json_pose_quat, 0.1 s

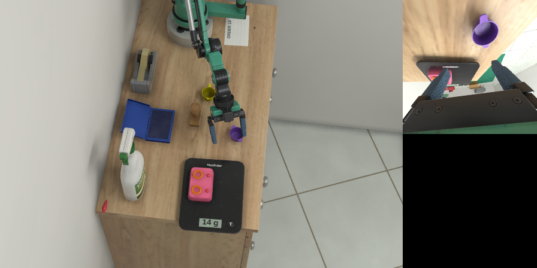R 416 165 71, 48 21 -85, -39 92 1, 76. Camera 1365 193 1698, -50 -6 -86, -12 99 1
{"arm": {"position": [0.416, 0.165, 0.071], "rotation": [0.269, -0.191, 0.942, 0.057], "gripper": 0.076}}

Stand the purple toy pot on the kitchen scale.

{"arm": {"position": [0.378, 0.177, 0.057], "rotation": [0.291, -0.234, 0.925, 0.074]}}
